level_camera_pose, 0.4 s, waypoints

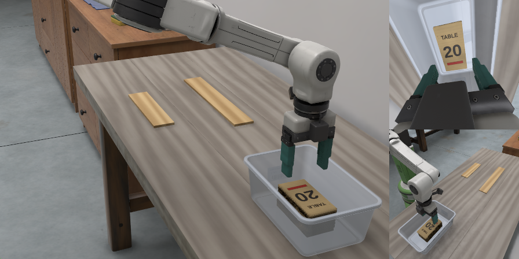R 233 574 1005, 0 100 0, -93 0 -37, 76. Base. Camera 1498, 0 44 90, 100 0 0
R558643501500600500407500463076 B500500500

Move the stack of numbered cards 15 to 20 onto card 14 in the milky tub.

R552631499500600500407500463076
